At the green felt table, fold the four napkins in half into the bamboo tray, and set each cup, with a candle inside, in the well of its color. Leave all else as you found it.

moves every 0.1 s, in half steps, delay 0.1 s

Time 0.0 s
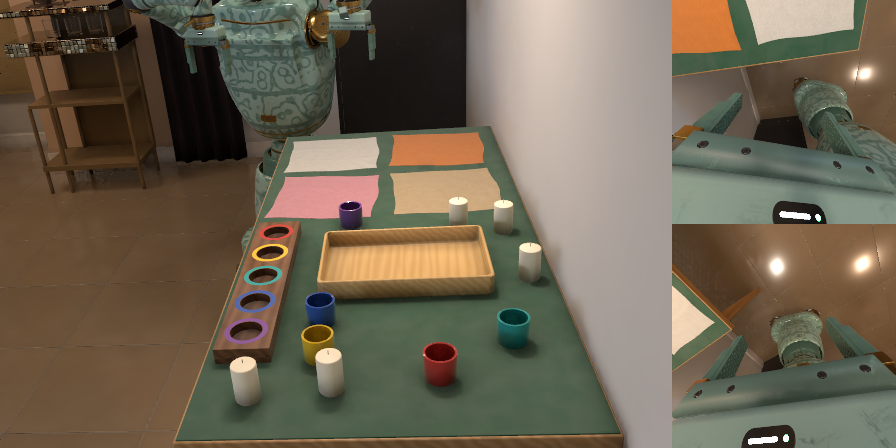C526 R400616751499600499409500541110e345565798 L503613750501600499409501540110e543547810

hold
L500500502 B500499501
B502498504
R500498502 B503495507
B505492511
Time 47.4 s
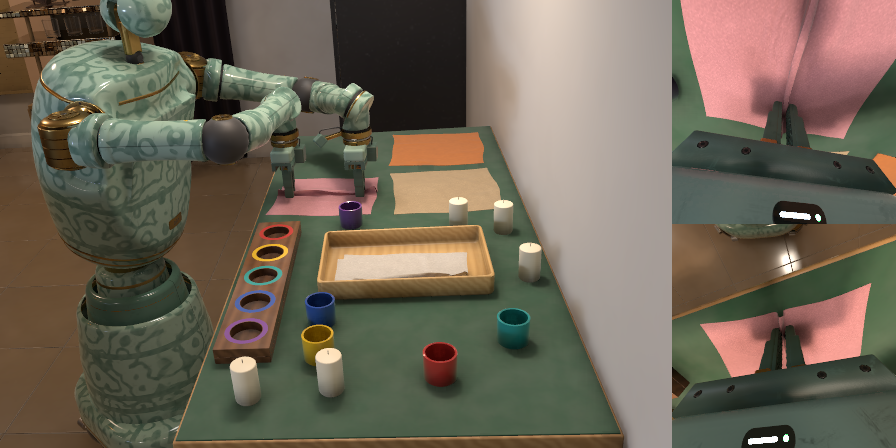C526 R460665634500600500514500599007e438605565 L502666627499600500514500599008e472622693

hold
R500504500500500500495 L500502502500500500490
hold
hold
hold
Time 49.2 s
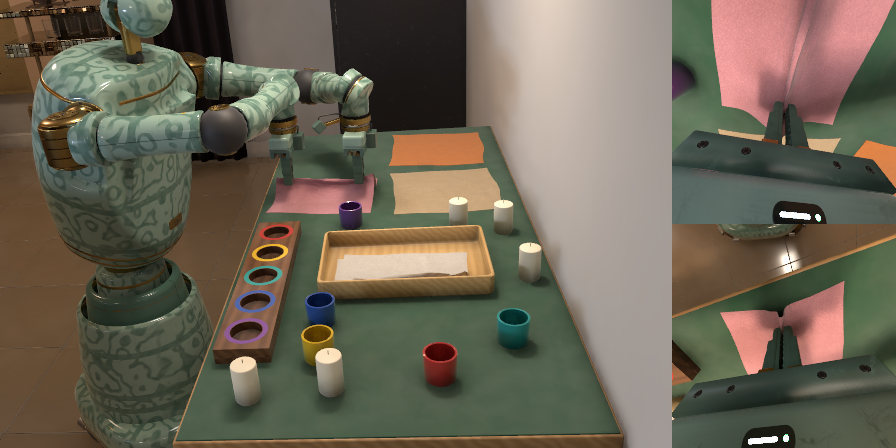C526 R460656634501600500514500599002e438599564 L502657628500600500514500599006e473616693

R500462500498500502500 L498460500
R500460500 L498462502
R498460502 L500462502
R503460504 L503458504
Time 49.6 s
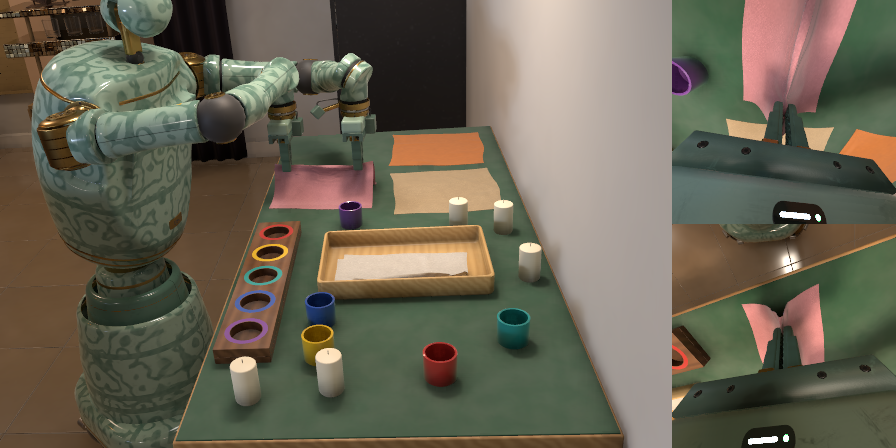C526 R460648634500600499514501599002e438594565 L502648628500600500514500599006e474610693

R505458505 L505456507
R510454511e498478516 L510454515
R515450518 L515450520502498500500
R522446525500498498500 L522446525
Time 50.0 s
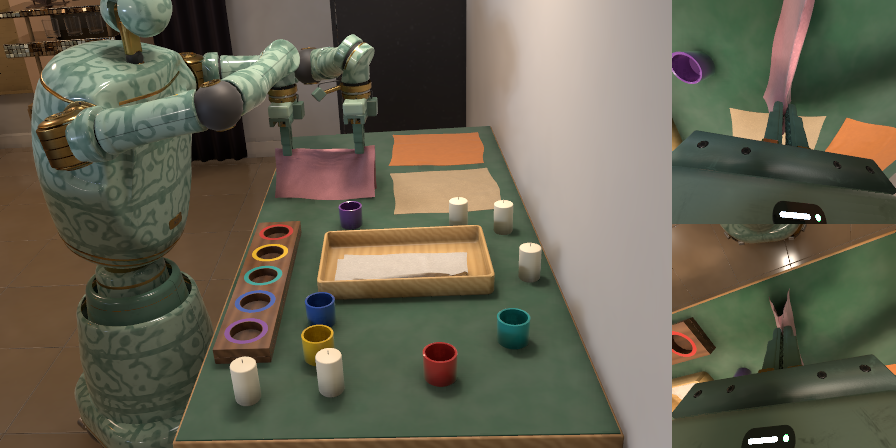C526 R461638636499600499514501599002e437588567 L504638630500600500514500599006e475603694

R524444527 L526442529500498500500
R526444529500498500500 L526442531
R526446529 L524446529
R522454525 L522454525500498498500
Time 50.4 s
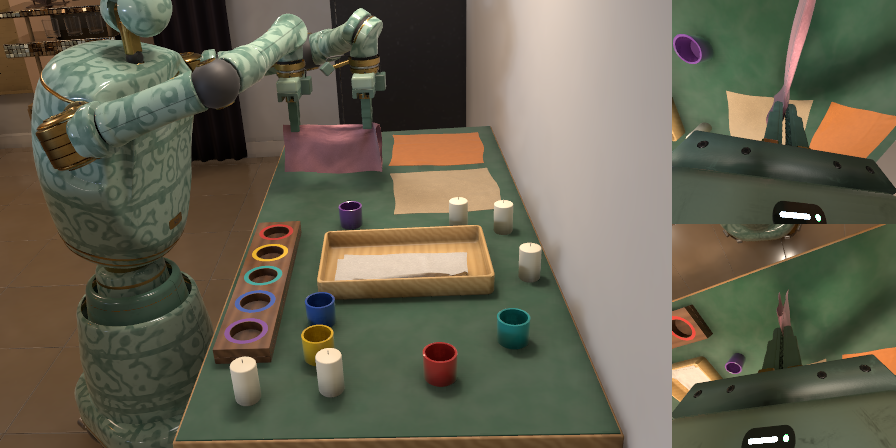C526 R467626642499600499513501599002e436580576 L509626636499600500513500599006e474594696

R517464520 L517464520
R510476513 L512474515
R507484507 L507484509
L503492504
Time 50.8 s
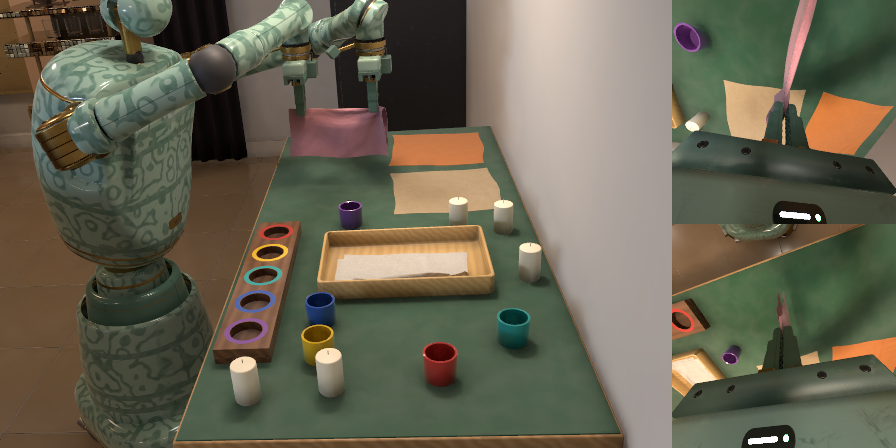C526 R470619645500600499513501599002e434575584 L513619640500600500512500599006e473589696

hold
R498500500500498500500
hold
hold
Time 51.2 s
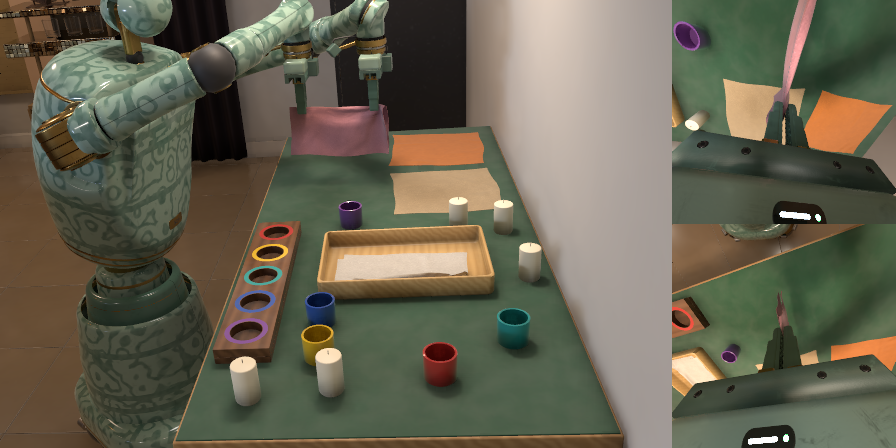C526 R471619646500600499512501599002e433575585 L513619641500600500512500599006e473588696

hold
hold
hold
hold
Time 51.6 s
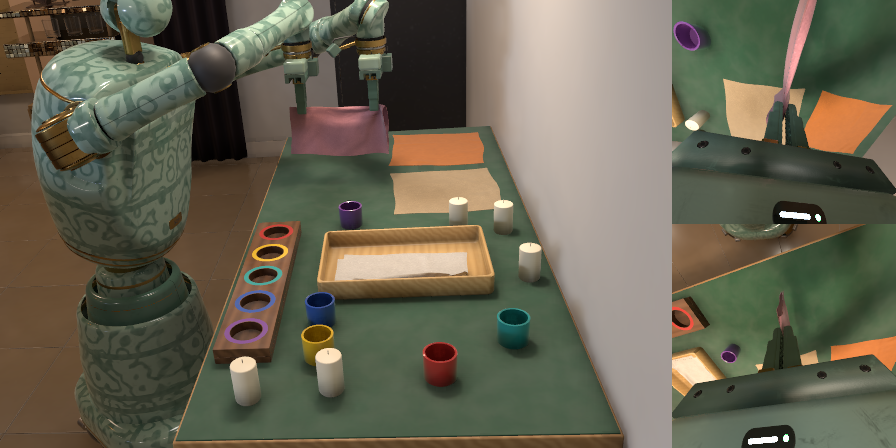C526 R471619646500600499512501599002e433575585 L513619641500600500512500599006e473588696

hold
hold
hold
B502498500
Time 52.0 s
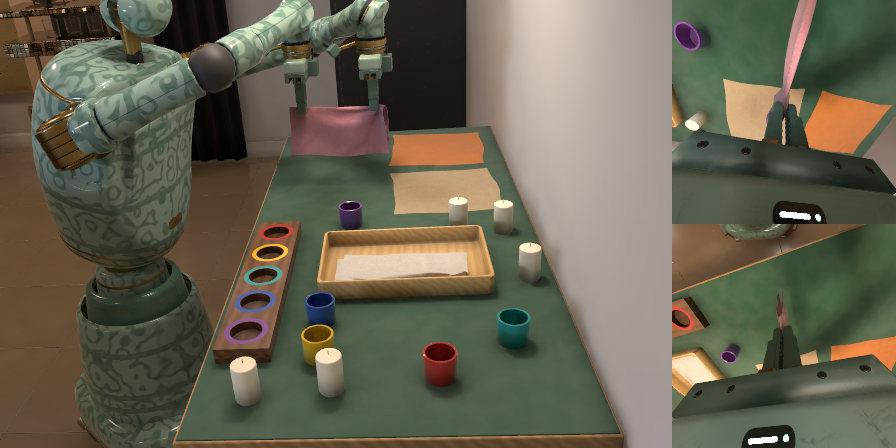C526 R471619646500600499512501599002e433575585 L513619641500600500512500599006e473588696

B503495501
B505492501
B507490501
B508487501
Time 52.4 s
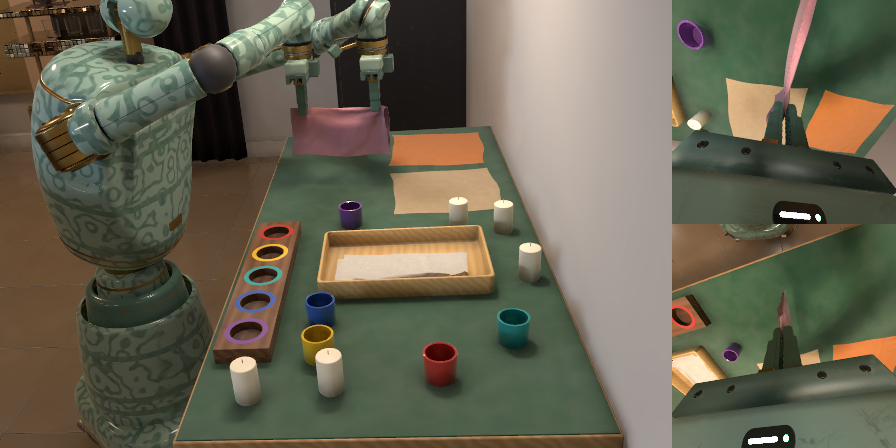C526 R472618643500600499512501599002e434575583 L514619638500600500512500599006e474588694

B509485501
B511483502
B513481502
B514478502
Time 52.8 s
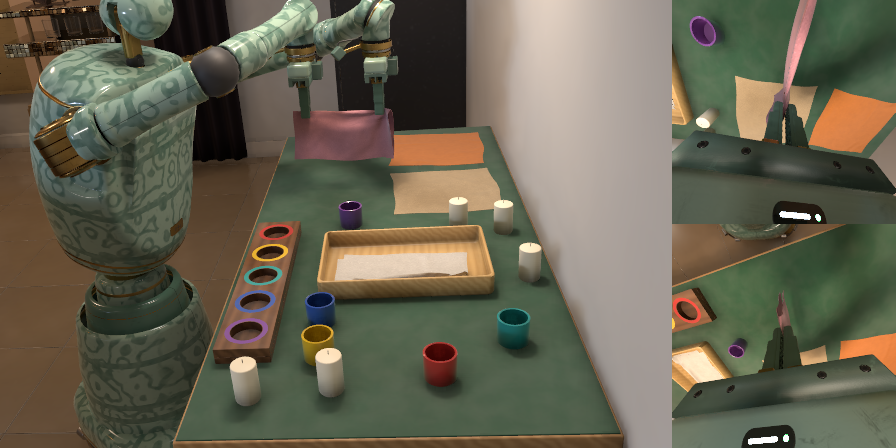C526 R474618636500600499511501599002e436575576 L516619631500600500512500599006e476588687

B515477502
B516475503
B516474503
B517473503
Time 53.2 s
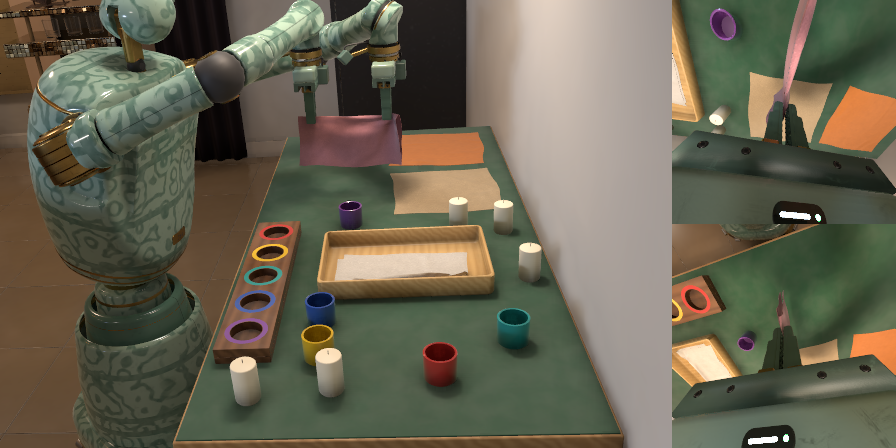C526 R477618626500600499511501599002e440575565 L519619621500600500511500599006e479588677

B519471503
B520470503
B519470503
B519469503
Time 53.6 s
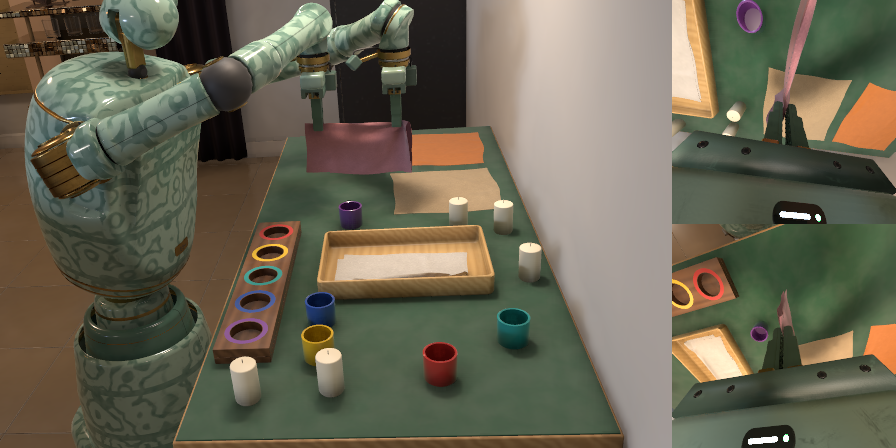C526 R482619611500600499510501600002e445575551 L524619607500600500510500599006e482588663

B520468503
B521469503
B520469503
B520469503
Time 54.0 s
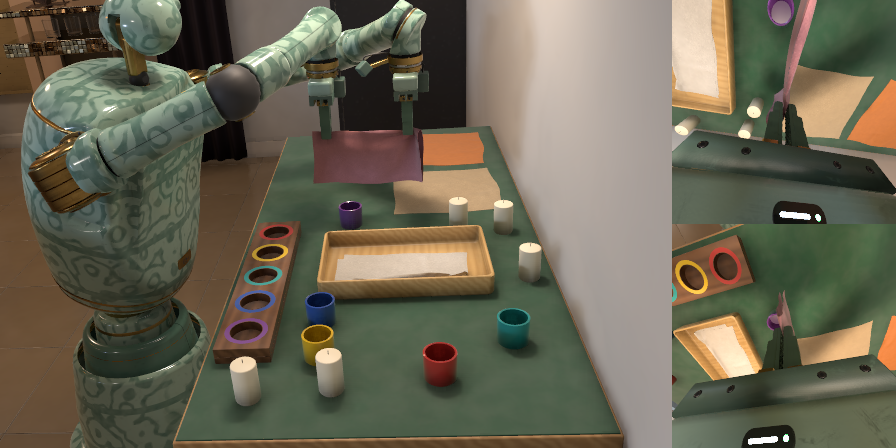C526 R486619596500600499509501600002e450575536 L529619592500600500509500600006e487588649

B519470503
B519471503
B518472503
B517473503
